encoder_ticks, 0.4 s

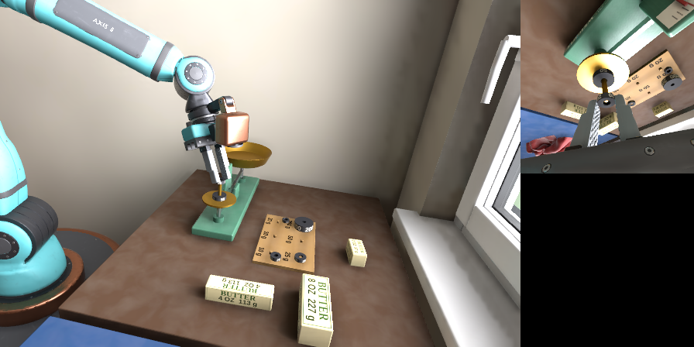R joints -32 -12 126 -27 50 62, 535 203 142, 45 -13 -88, 27 96 0, 22. Camera 887 -355 435, -38 84 -39, 89 45 9
1687,1909,3482,1742,2615,2755,22

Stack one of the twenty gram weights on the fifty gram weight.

1687,1922,3509,1726,2580,2779,19
